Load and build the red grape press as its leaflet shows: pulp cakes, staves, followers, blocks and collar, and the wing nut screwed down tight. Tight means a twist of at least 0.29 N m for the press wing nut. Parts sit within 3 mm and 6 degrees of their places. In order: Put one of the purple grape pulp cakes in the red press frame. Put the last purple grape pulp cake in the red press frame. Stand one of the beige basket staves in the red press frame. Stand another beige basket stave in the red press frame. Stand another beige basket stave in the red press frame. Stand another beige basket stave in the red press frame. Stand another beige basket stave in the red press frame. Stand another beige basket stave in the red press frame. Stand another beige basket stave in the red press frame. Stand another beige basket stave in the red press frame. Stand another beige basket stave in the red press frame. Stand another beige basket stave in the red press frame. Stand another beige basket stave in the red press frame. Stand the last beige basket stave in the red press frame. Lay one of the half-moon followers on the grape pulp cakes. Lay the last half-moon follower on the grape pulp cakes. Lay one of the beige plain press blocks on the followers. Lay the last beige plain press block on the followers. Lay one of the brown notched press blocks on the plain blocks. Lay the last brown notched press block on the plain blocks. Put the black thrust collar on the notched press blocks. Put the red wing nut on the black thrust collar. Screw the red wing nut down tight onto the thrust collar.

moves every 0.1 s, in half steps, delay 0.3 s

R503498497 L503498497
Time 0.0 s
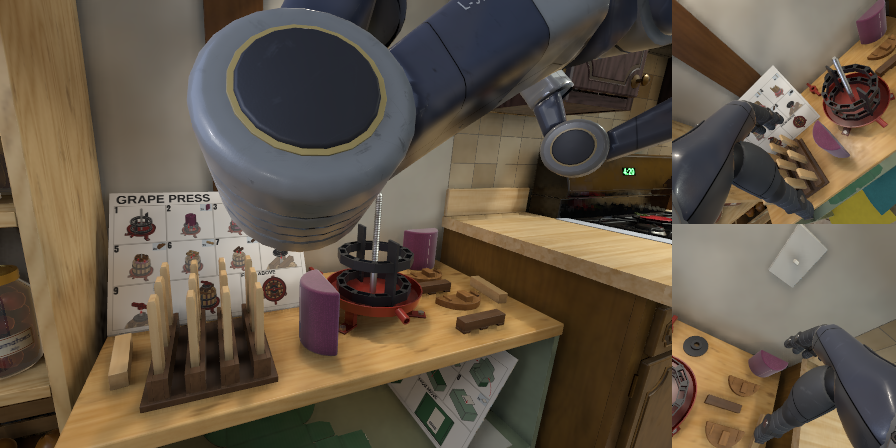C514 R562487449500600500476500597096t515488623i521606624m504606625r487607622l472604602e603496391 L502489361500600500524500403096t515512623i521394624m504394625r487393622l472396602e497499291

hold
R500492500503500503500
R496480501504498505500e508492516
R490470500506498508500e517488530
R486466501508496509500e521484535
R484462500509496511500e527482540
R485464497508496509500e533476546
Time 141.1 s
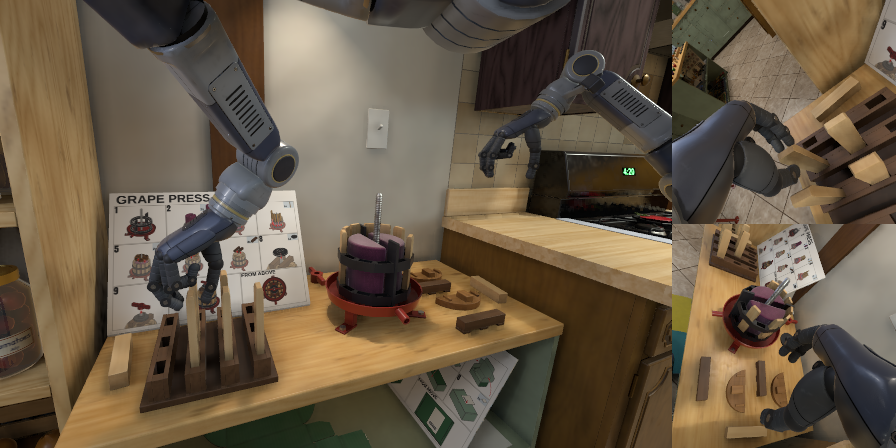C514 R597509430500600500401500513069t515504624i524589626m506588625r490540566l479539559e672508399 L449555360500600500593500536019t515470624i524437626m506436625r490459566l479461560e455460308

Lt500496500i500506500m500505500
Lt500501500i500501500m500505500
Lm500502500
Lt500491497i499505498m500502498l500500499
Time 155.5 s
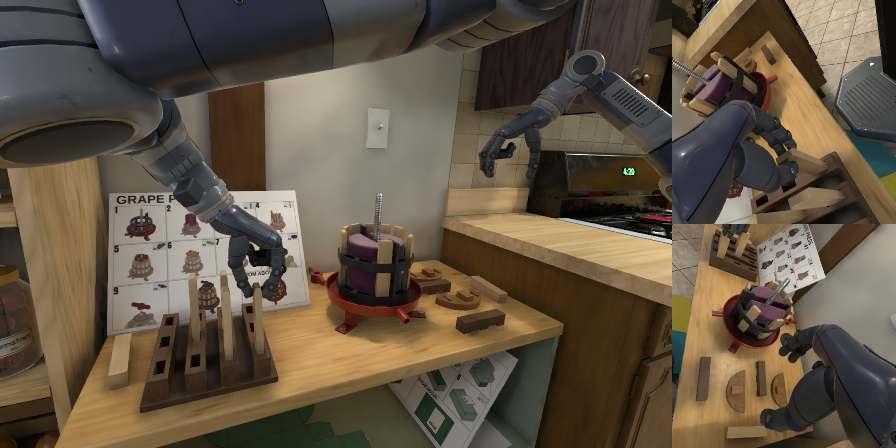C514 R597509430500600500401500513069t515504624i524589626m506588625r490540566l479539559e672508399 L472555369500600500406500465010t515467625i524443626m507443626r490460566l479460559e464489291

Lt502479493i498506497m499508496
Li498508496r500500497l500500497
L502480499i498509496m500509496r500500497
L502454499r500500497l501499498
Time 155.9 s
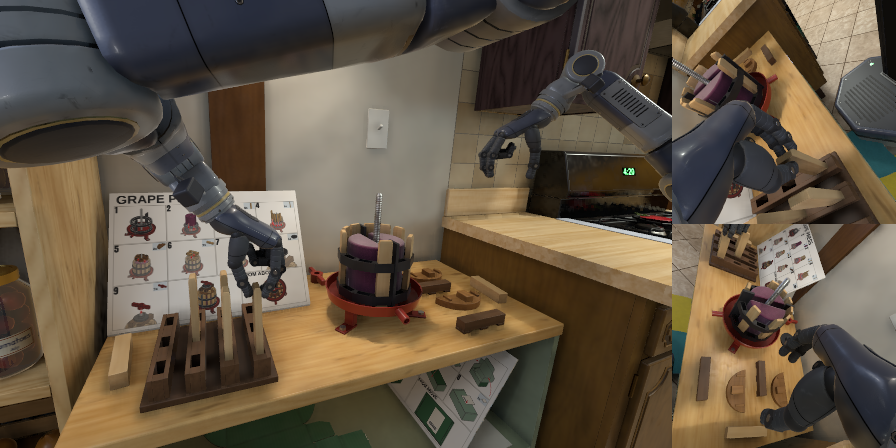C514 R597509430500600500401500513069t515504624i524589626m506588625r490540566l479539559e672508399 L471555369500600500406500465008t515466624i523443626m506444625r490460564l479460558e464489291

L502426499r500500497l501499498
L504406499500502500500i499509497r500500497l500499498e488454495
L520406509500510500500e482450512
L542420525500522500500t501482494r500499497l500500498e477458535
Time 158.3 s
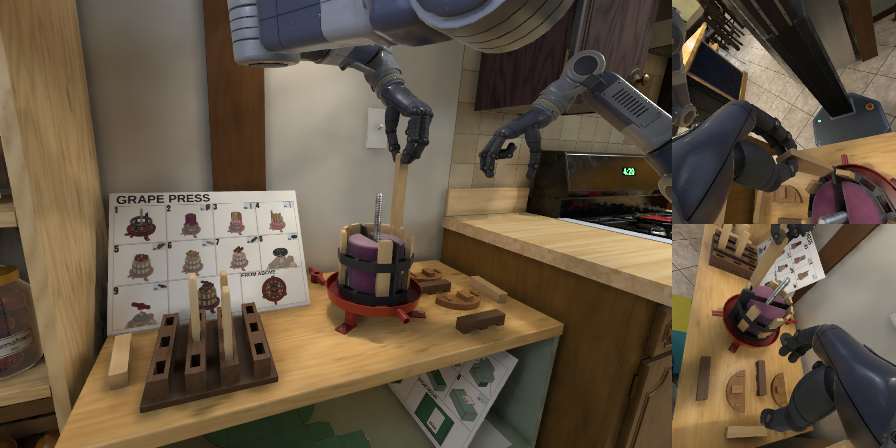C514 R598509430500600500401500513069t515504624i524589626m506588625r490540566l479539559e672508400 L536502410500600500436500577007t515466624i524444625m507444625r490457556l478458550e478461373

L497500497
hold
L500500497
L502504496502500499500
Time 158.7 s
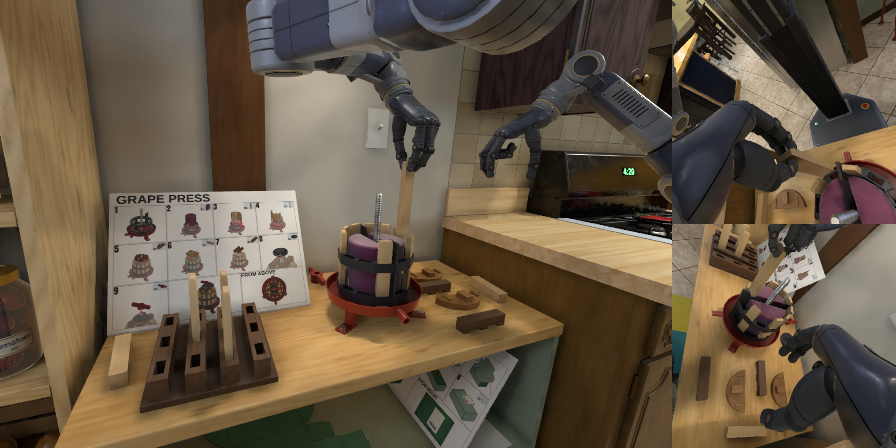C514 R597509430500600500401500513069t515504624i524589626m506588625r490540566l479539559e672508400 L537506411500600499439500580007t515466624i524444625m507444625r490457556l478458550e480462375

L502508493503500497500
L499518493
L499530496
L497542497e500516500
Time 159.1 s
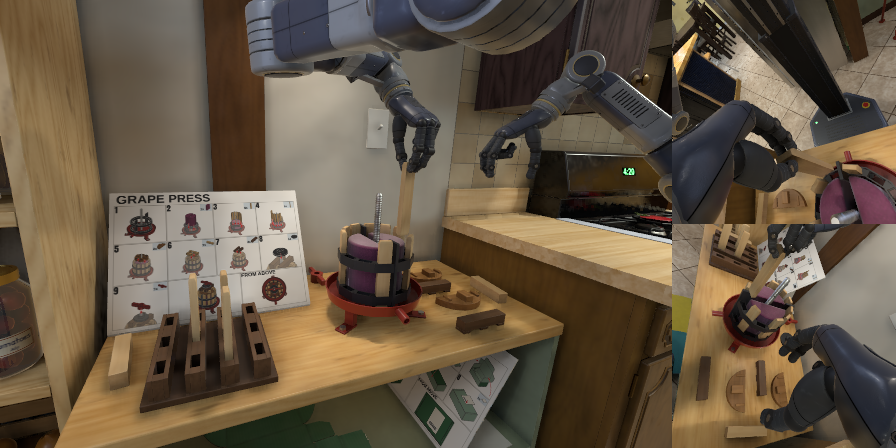C514 R598509430500600500401500513069t515504624i524589626m506588625r490540566l479539559e672508400 L538507411501600500439500580007t515466624i524444625m507444625r490457556l478458550e480463374

L497548497
L497542497
L499530496
L497518497
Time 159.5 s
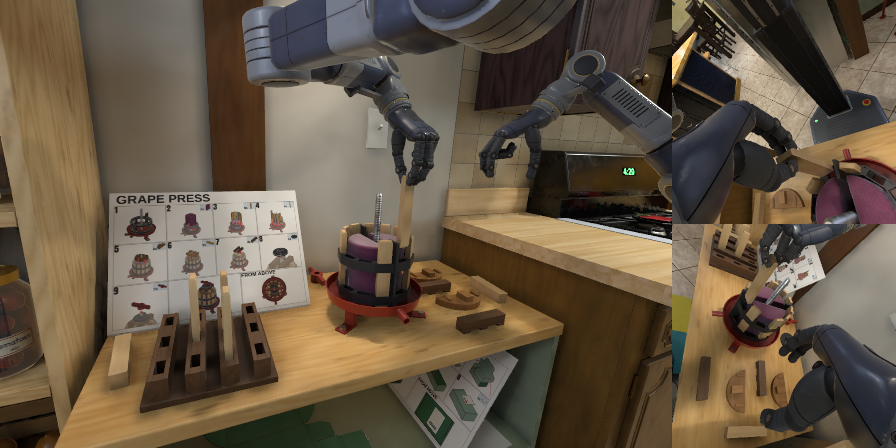C514 R598509430500600500401500513069t515504624i524589626m506588625r490540566l479539559e672508399 L537515411501600501439500579007t515466624i524444625m507444625r490457556l478458550e479467374

L499510498
L500508497
L500510497
L500508497
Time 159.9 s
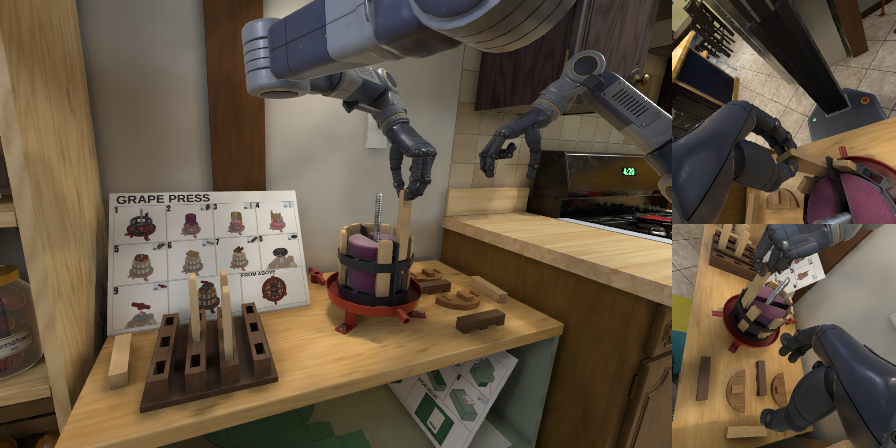C514 R598509430500600500401500513069t515504624i524589626m506588625r490540566l479539559e672508399 L537520411501600501439500579007t515466624i524444625m507444625r490457556l478458550e479470373

hold
hold
L500514497
L499530496e500512497
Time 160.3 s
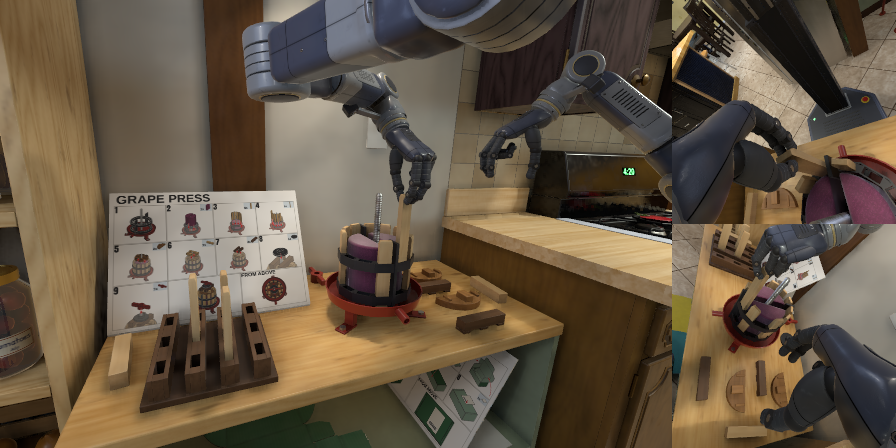C514 R598509430500600500401500513069t515504624i524589626m506588625r490540566l479539559e672508399 L537522411501600501439500579007t515466624i524444625m507444625r490457556l478458550e479471373

L499542496e503516500
L499550498e503524497
L499552498e506524501
L499546498
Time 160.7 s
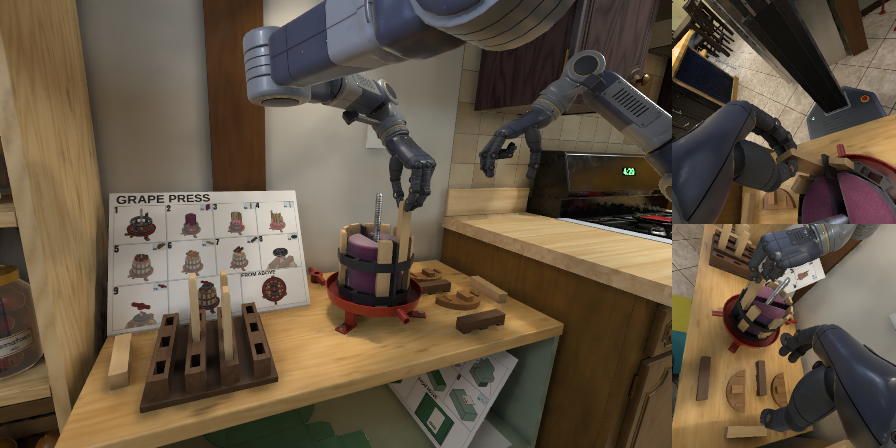C514 R598509430500600500401500513069t515504624i524589626m506588625r490540566l479539559e672508399 L537528411501600501439500579007t515466624i524444625m507444625r490457556l478458550e479473373

L500538497
L500532497
L500530497
L497528497
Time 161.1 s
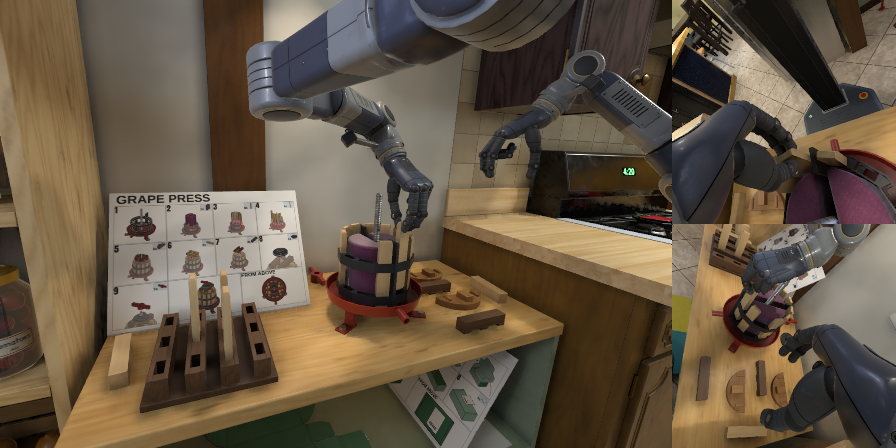C514 R598509430500600500401500513069t515504624i524589626m506588625r490540566l479539559e672508399 L537538411501600500439500580007t515466624i524444625m507444625r490457556l478458550e480478373

L499524496
L500518497
L500510497
hold
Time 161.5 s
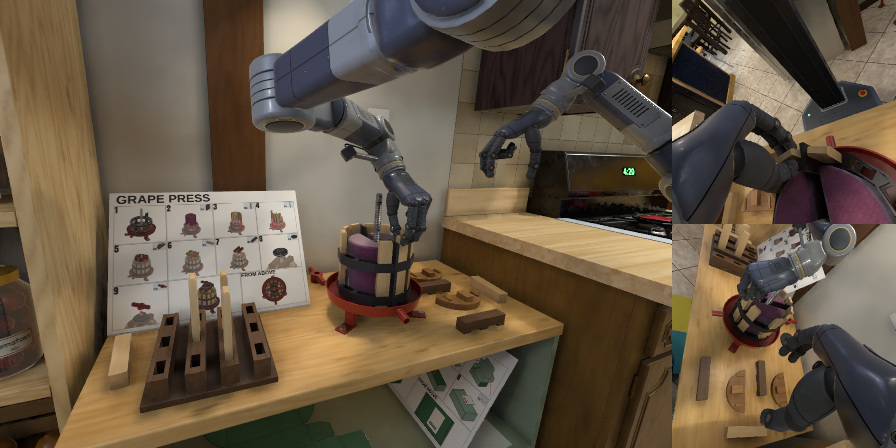C514 R598509430500600500401500513069t515504624i524589626m506588625r490540566l479539559e672508399 L537545411501600501439500579007t515466624i524444625m507444625r490457556l478458550e481482373

hold
Lt501491497i499504499m499505498
L499500498t501500500i500499500m500501500
Lt500502500i500498500m500498500
Lt500503500i500497500m500497500
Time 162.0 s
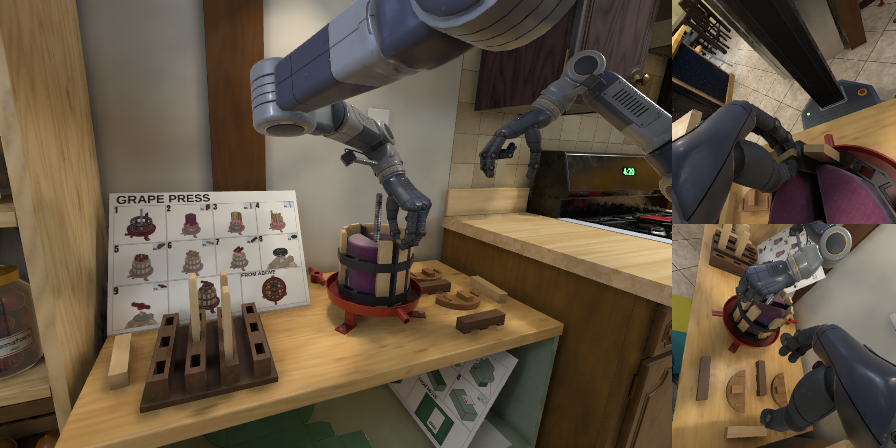C514 R598509430500600500401500513069t515504624i524589626m506588625r490540566l479539559e672508399 L537546411501600501439500579007t515466624i524444625m507444625r490457556l478458550e481483373

Lt500503500i500496500m500496500
L500496497t500508500i500492500m500490500r500501502l500501501
L500476497t499510500m500492500r500504504l501502505e497482503
L496454495t499506500r500501505l500502504
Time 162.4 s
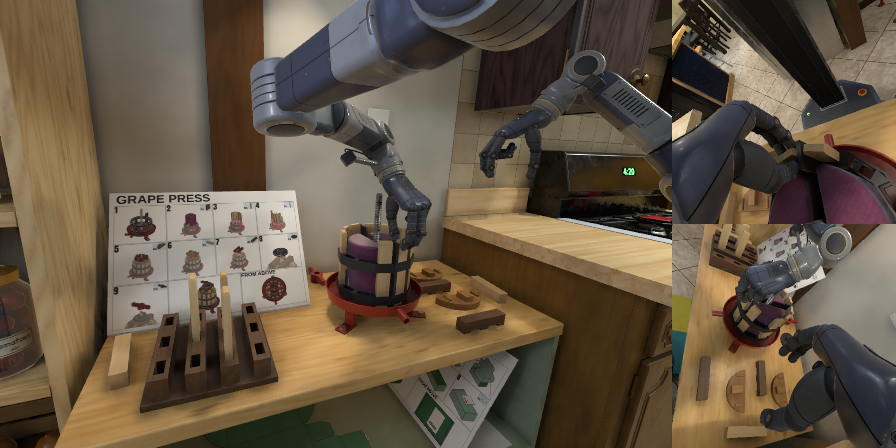C514 R598509430500600500401500513069t515504624i524589626m506588625r490540566l479539559e672508399 L537546411501600501439500579012t516468624i524440625m507441626r490457556l478458550e481483373

L477446491500492500500t500501500i500498500m499498500r500501503l501502504
L456452482500480500500t500498500i500499500r500499505l500501504
L434476474500470500500e443488441
L419500468500466500500l500499503
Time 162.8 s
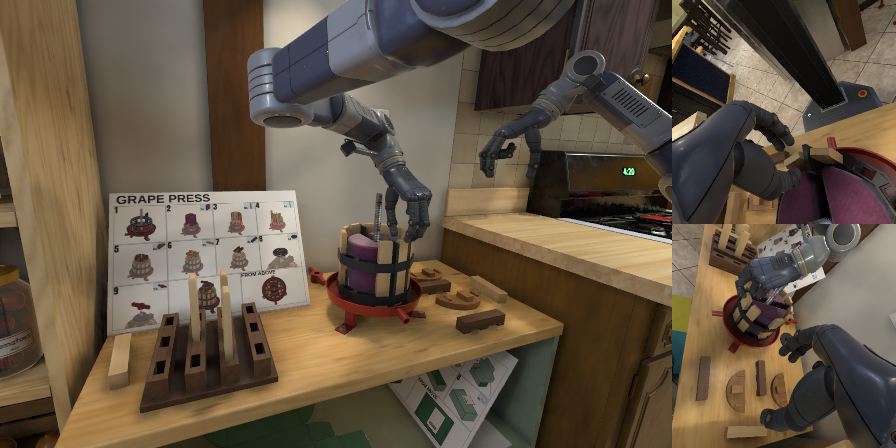C514 R598509430500600500401500513069t515504624i524589626m506588625r490540566l479539559e672508399 L535538410501600501437500578028t515476624i524434625m507433626r490459560l478460555e479479371

L414510467500464500500r500500502l501500502
L415510469500462500500e453510414
L416510468500462500500r500501501e461506418
L416510468500462500500r500501501e468504420
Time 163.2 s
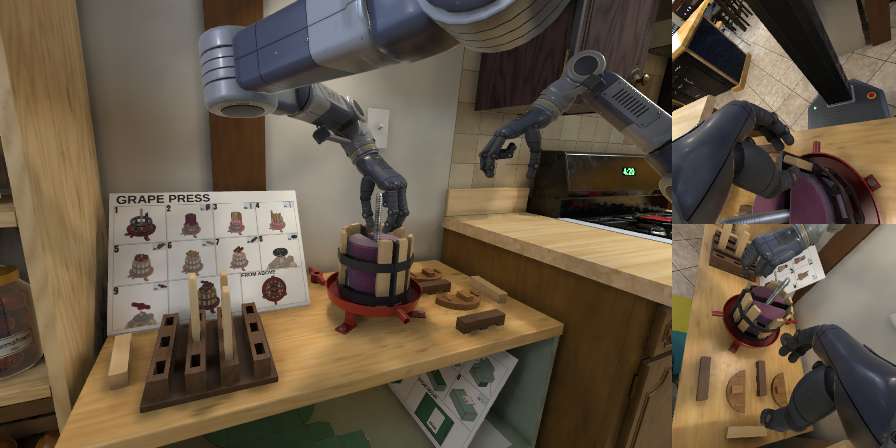C514 R597509430500600500401500513069t515504624i524589626m506588625r490540566l479539559e672508399 L519536405500600501420500560027t515474624i524433625m506432626r490459564l478461559e466478356

L416512468500462500500e475504422
L416512468498462501500e481504427
L415510469498464501500e487504431
L415510469500464500500e491504432
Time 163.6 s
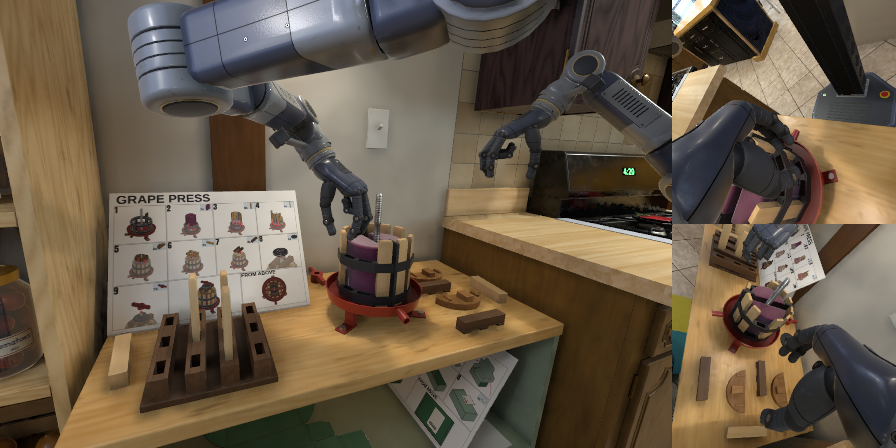C514 R597509430500600500401500513069t515504624i524589626m506588625r490540566l479539559e672508399 L501539398500600501406500535027t515474624i524433625m506432626r490460566l479461559e459479337

L418512469500462500500e495504437
L418512469500462500500e499506442
L416510468498462501500e501504448
L418508469498462501500e503504453
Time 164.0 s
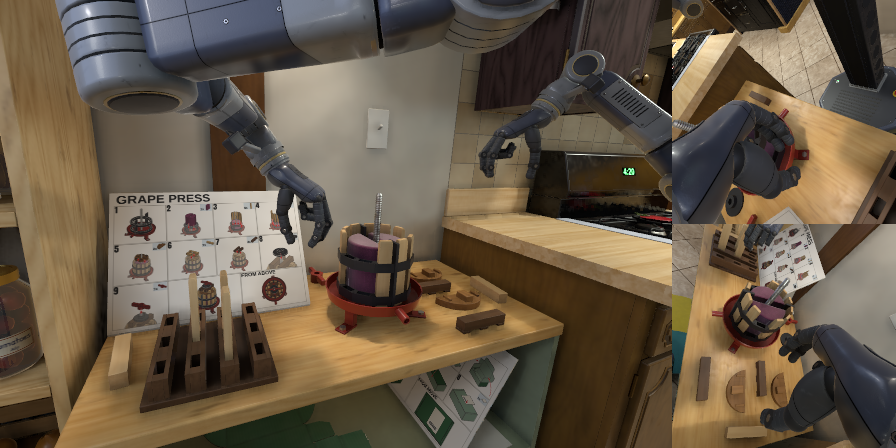C514 R597509430500600500401500513069t515504624i524589626m506588625r490540566l479539559e672508399 L482541391500600501400500507027t515474624i524433625m506432626r490460566l479461559e457480321

L419510471500464500500e504504461
L423510473500466500500e505504468
L438508476498472501500e504502476
L456504482500480503500e501500486
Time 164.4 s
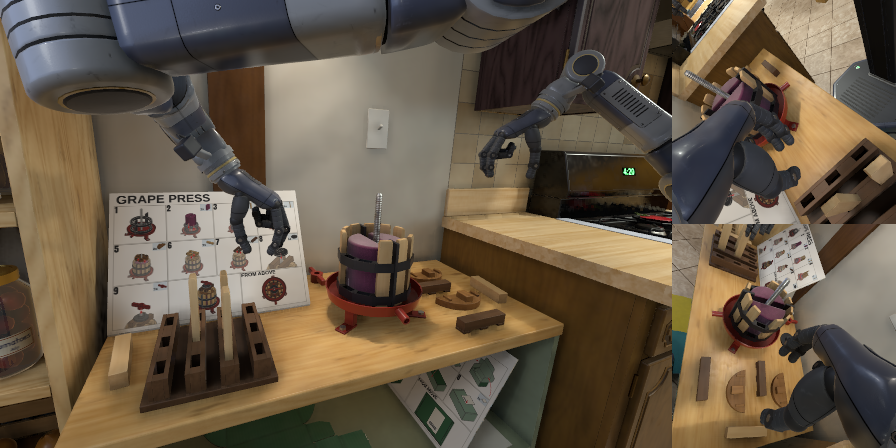C514 R597509429500600500401500513069t515504624i524589626m506588625r490540566l479539559e672508399 L464544385500600500402500478027t515474624i524433625m506432626r490460566l479461559e457482311

L477502491501490502500
hold
hold
hold
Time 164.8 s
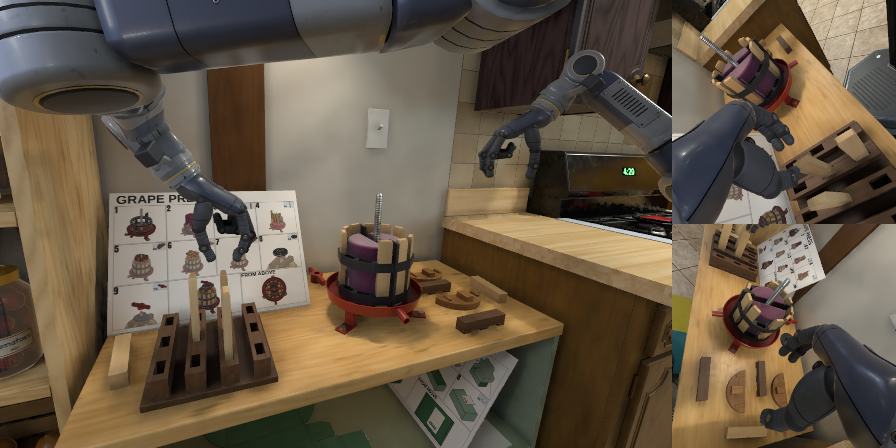C514 R597509429500600500401500513069t515504624i524589626m506588625r490540566l479539559e672508399 L453545381500600500407500463027t515474624i524433625m506432626r490460566l479461559e458482306

hold
hold
L503498497
L504498499
hold
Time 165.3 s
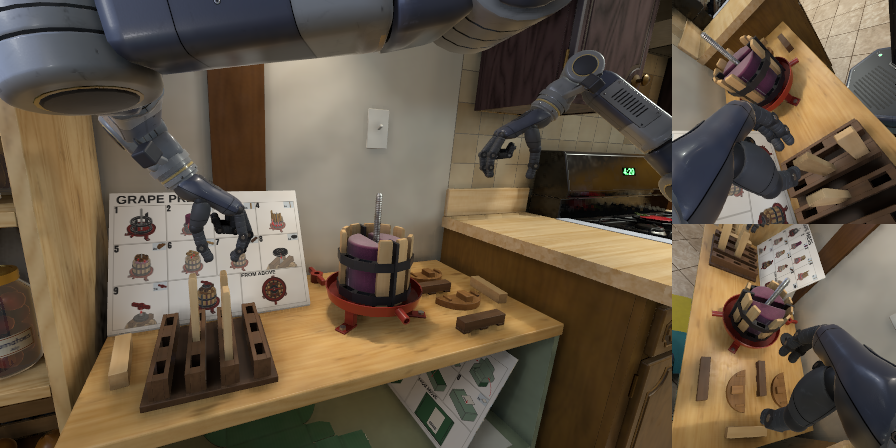C514 R597509429500600500401500513069t515504624i524589626m506588625r490540566l479539559e672508399 L453545381500600500407500463027t515474624i524433625m506432626r490460566l479461559e458482306

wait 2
L503520497
L502540496
L502546496
L502538499
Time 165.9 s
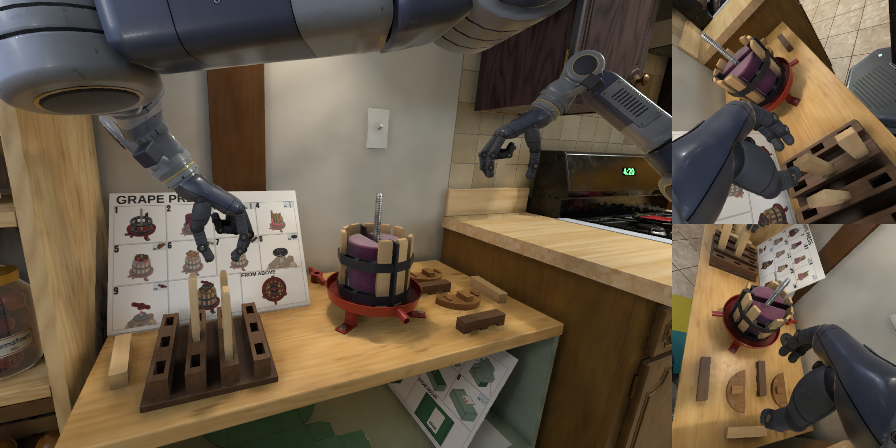C514 R597509430500600500401500513069t515504624i524589626m506588625r490540566l479539559e672508399 L453545381500600500407500463027t515474624i524433625m506432626r490460566l479461559e458483307

L502522499
hold
hold
L502498499500498500500
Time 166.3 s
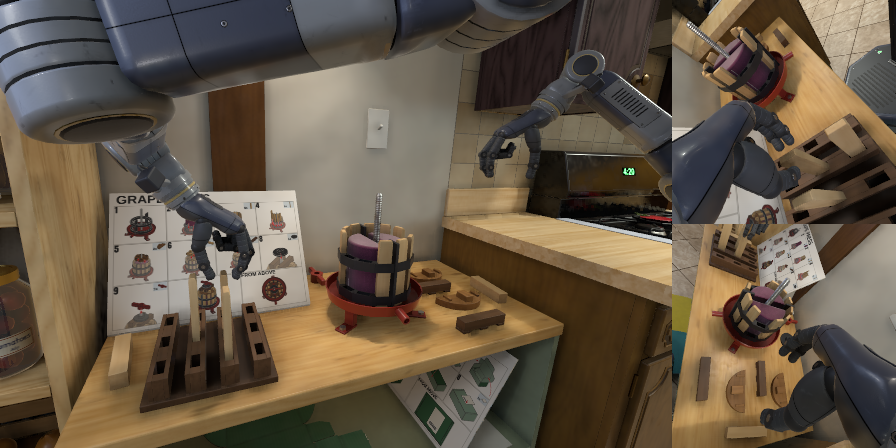C514 R597509430500600500401500513069t515504624i524589626m506588625r490540566l479539559e672508399 L454555381500600500407500463027t515474624i524433625m506432626r490460566l479461559e459488308

L502498499
hold
Lt500497500i500505500m500505500
Lt500496500m500506500
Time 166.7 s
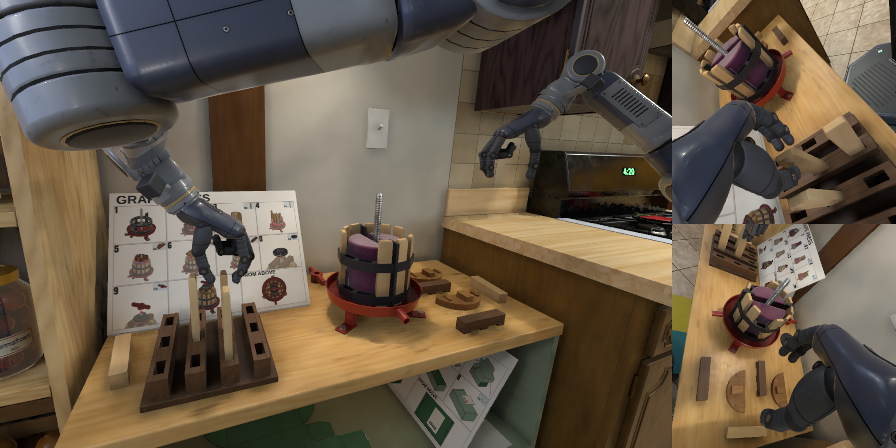C514 R597509429500600500401500513069t515504624i524589626m506588625r490540566l479539559e672508399 L454555381500600500407500463027t515474624i524433625m506432626r490460566l479461559e459488308

Li500506500m500506500
Lt500496501i500506500m500506500
Li500506500m500506500
Lt500496500i500506500m500506500
Lt500494500i500506500m500506500
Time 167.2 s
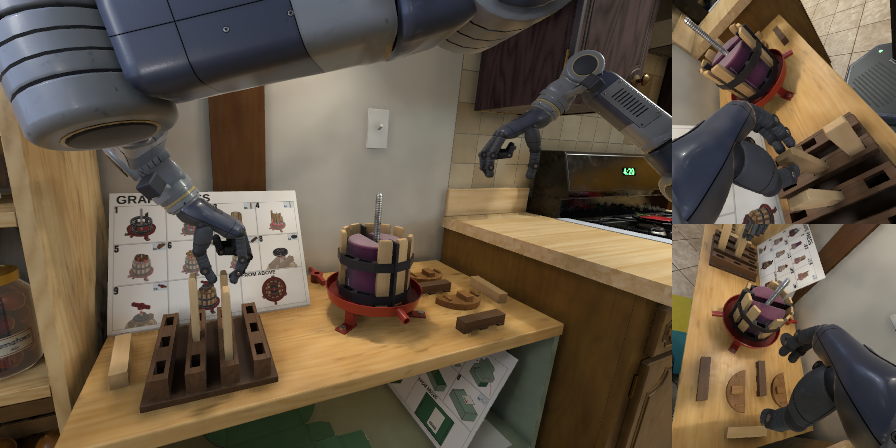C514 R597509430500600500401500513069t515504624i524589626m506588625r490540566l479539559e672508399 L454555381500600500407500463017t515470624i524438626m506438626r490460566l479461559e459488307

Lt500498499i500506499m500506499
Lt500493498i499503499m500503498
Lt501486495i498505497m499505496r500500498l500499498
Lt502478493i498507497m499507496r500500497l500500497
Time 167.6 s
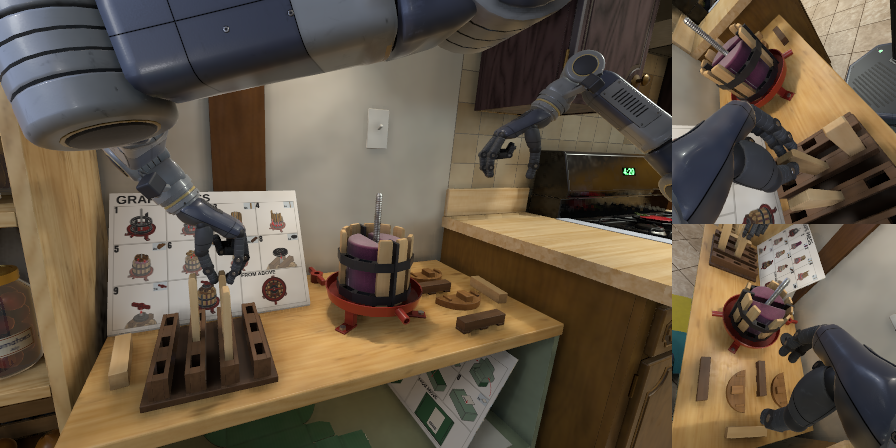C514 R597509429500600500401500513069t515504624i524589626m506588625r490540566l479539559e672508399 L454555381500600500407500463009t515468625i524444626m506444626r490460566l479461559e459488307

Lt502479493m499508496
L502494499i498509496r500500497l501500497e497490503
L502472499m500509495r500500497
L502446499l501499498
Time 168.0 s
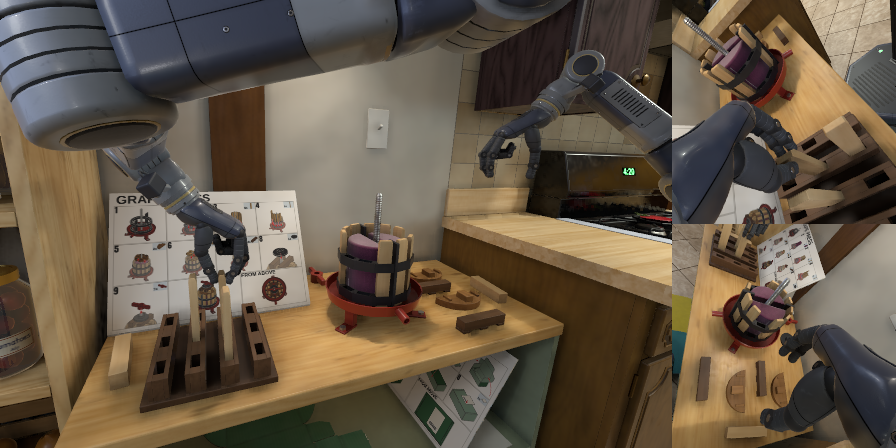C514 R597509430500600500401500513069t515504624i524589626m506588625r490540566l479539559e672508399 L454555381500600500407500463007t515467624i524445626m506444625r490460564l479461557e459488308

L503418497r500500497l500500498e491460489
L503400497e488448495
L502392499r500499497l500500498e491448495
L503390500e491450502
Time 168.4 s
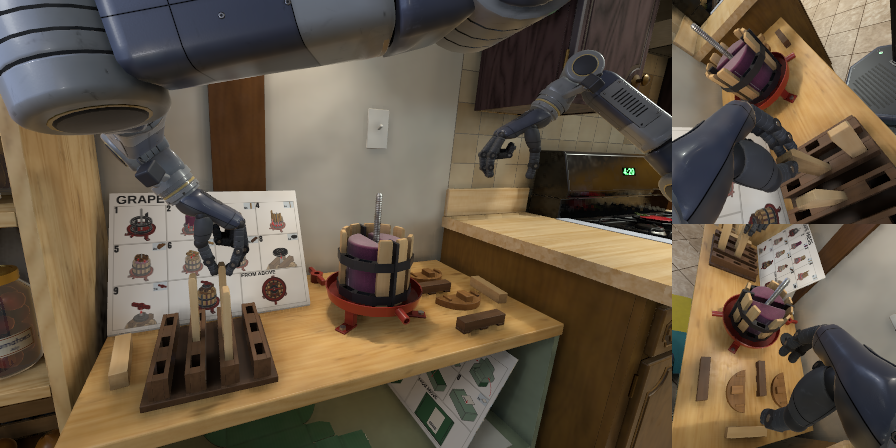C514 R597509430500600500401500513069t515504624i524589626m506588625r490540566l479539559e672508399 L454547381500600500407500463007t515466624i524445625m507444625r490460561l479460555e458482306

L504390499e493448504
L507392499r499499498l500499499e496448501
L527400504500502500500e497454503
L551414512500504500500e498462510
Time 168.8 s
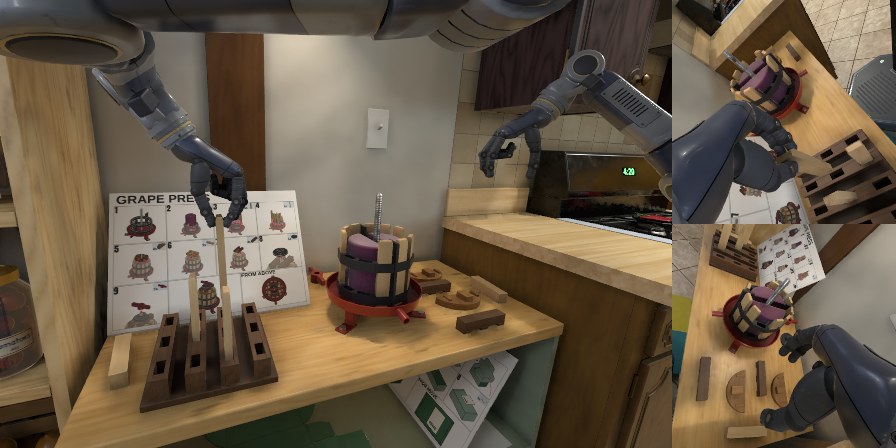C514 R597509429500600500401500513069t515504624i524589626m506588625r490540566l479539559e672508399 L454524381500600500407500463007t515466624i524445625m507444625r490459558l479460553e456470304

L578444519499506498500e497474515
L597472524499508498500r500498499l500499499e499484514
L605490527500508500500e497496521
L605496530500506500500e496500527
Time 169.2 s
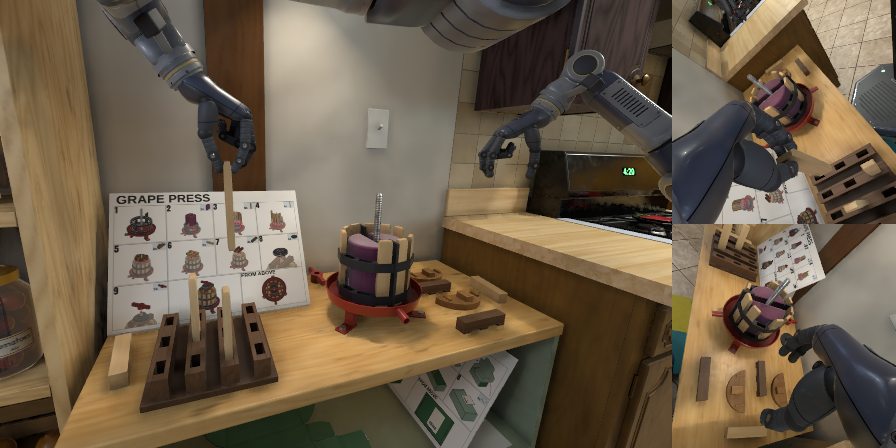C514 R597509429500600500401500513069t515504624i524589626m506588625r490540566l479539559e672508399 L461504383500600500407500464007t515466624i524445625m507445625r490458556l478459552e456462305

L605498533502506499500e496494542
L603502534502508499500e497494549
L601498538500508500500e498492564
L600500542500508500500e501492574
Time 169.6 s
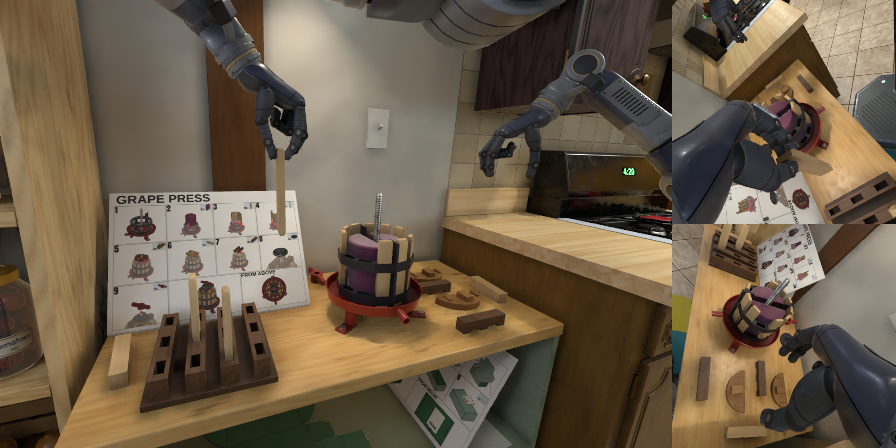C514 R597509430500600500401500513069t515504624i524589626m506588625r490540566l479539559e672508399 L484502390499600500405499470007t515466624i524445625m507445625r490457556l478458551e455460311

L598498549502508499500e506492583
L594498555502506499500e513492591
L590500558502506499500e520494597
L589500561502508499500e526494595
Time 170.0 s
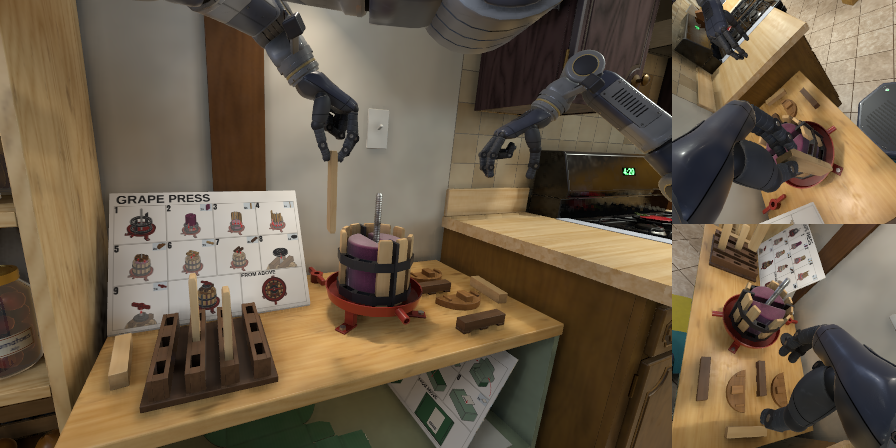C514 R597509430500600500401500513069t515504624i524589626m506588625r490540566l479539559e672508399 L505502399499600499403499476007t515466624i524445625m507444625r490457556l478458551e455458327

L586498564502508499500e536494597
L583498566502506499500e544498598
L580502566503506500500e548502590
L574508558503506500500e552504582
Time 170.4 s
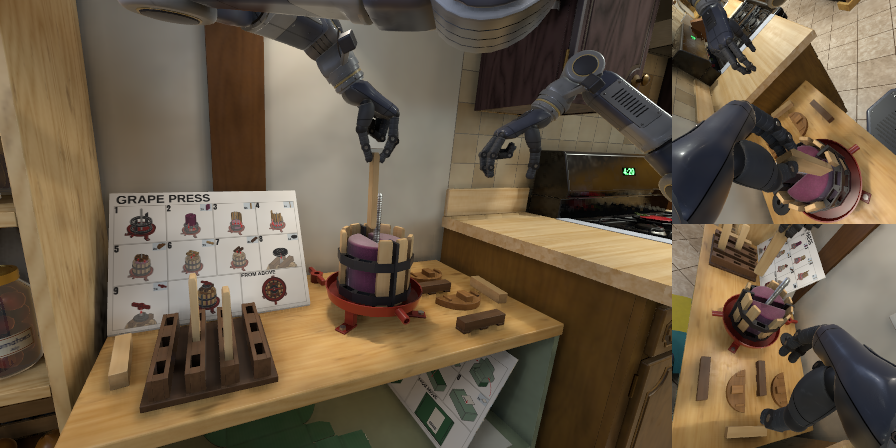C514 R597509430500600500401500513069t515504624i524589626m506588625r490540566l479539559e672508400 L525502413500600499402500481007t515466624i524445625m507445625r490457556l478458551e461456348

L554514541500504500500e541510559
L533518525500504500500e528514537
L513514510e513508515
hold
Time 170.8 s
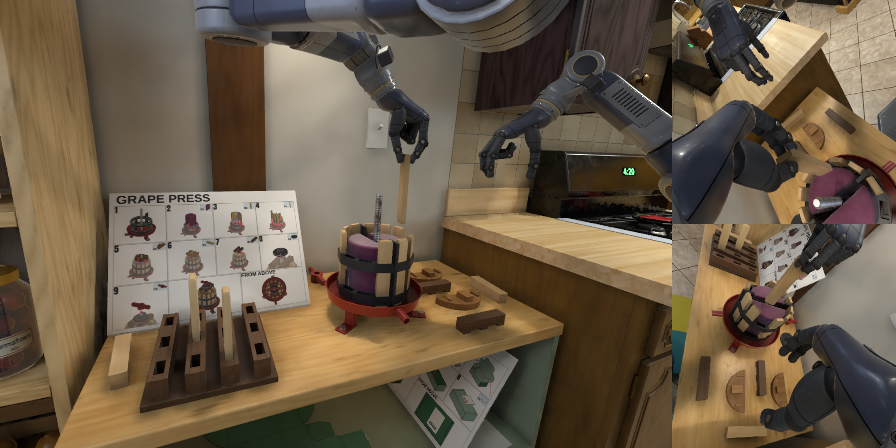C514 R598509430500600500401500513069t515504624i524589626m506588625r490540566l479539559e672508399 L542503427500600500401500486007t515466624i524445625m507445625r490457556l478458551e472457365

hold
L499498496t503480493i498509497
hold
hold
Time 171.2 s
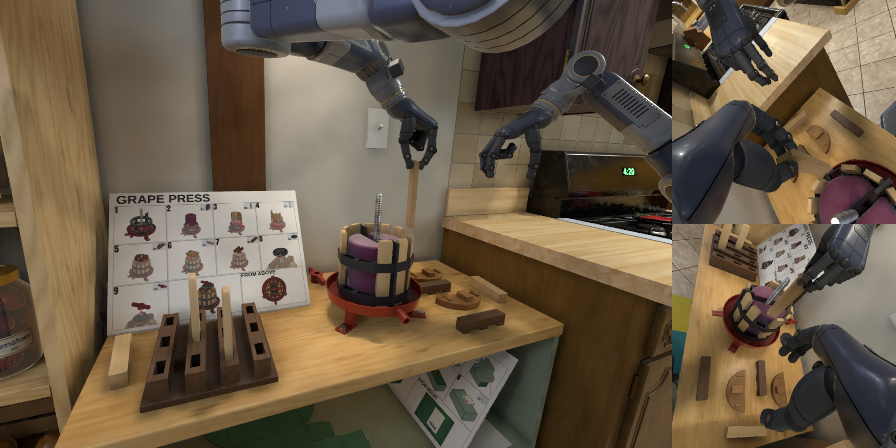C514 R597509430500600500401500513069t515504624i524589626m506588625r490540566l479539559e672508399 L545506429500600499401500487007t515466624i524445625m507445625r490457556l478458551e473457367

hold
L497498497
hold
hold
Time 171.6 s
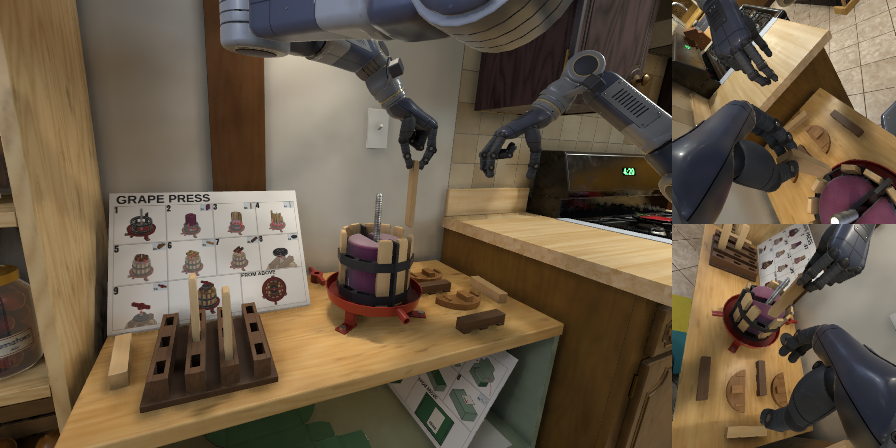C514 R598509430500600500401500513069t515504624i524589626m506588625r490540566l479539559e672508399 L545506429500600500401500487007t516466624i524444626m507445625r490457556l478458551e473457367

hold
L503504497498500501500
L506512498496502501500
L503524497
L500534497
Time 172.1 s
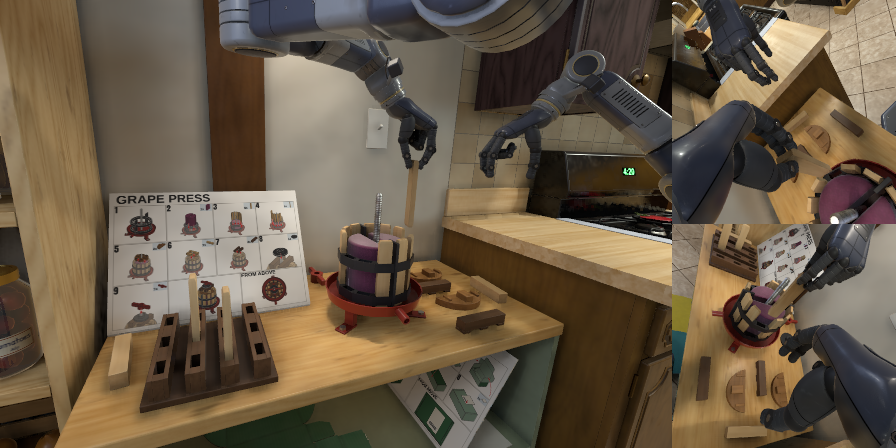C514 R597509430500600500401500513069t515504624i524589626m506588625r490540566l479539559e672508399 L545506429500600499401500487007t516466624i524444626m507445625r490457556l478458551e473458368

L499544496
L499548496e498524501
L499538498e500516503
L499524498
